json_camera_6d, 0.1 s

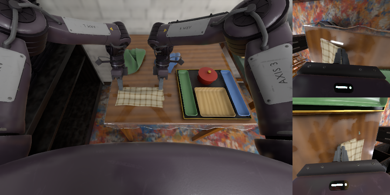R 79 -58 641, 0 81 59, -1 59 -81, 2. L -140 -56 640, -1 81 58, 0 -58 81, 2. Base. Head 0 60. Camera 1248, 0 -50 -87
{"right": {"position": [0.079, -0.058, 0.641], "rotation": [1.000, 0.006, -0.009, -0.011, 0.587, -0.810], "gripper": 0.002}, "left": {"position": [-0.140, -0.056, 0.640], "rotation": [-1.000, -0.005, -0.003, 0.001, -0.585, 0.811], "gripper": 0.002}, "base": [0.000, 0.000, 0.000], "head": [0.000, 1.046]}

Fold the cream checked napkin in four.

{"right": {"position": [0.079, -0.060, 0.641], "rotation": [1.000, 0.005, -0.011, -0.011, 0.588, -0.809], "gripper": 0.004}, "left": {"position": [-0.140, -0.057, 0.640], "rotation": [-1.000, -0.004, -0.001, 0.002, -0.587, 0.810], "gripper": 0.004}, "base": [0.000, 0.000, 0.000], "head": [0.000, 1.046]}
